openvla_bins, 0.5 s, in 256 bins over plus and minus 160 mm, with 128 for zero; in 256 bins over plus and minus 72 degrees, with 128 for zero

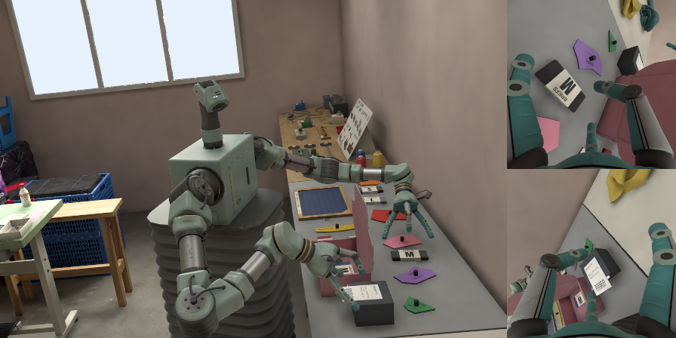R 273 282 1328, 87 44 22, -49 84 24, 117, tips 0 -15 146, 80 46 142, -80 47 142. L 544 215 1768, -6 82 -57, -17 -58 -80, 115, tips 0 12 145, 80 -46 142, -80 -46 142. Base. Camera 934, -11 -94 -32

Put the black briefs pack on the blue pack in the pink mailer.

128 128 128 128 128 128 209 128 128 128 128 128 128 128 128 128 130 163 124 128 129 128 207 128 128 128 128 128 128 128 128 128 128 128 128
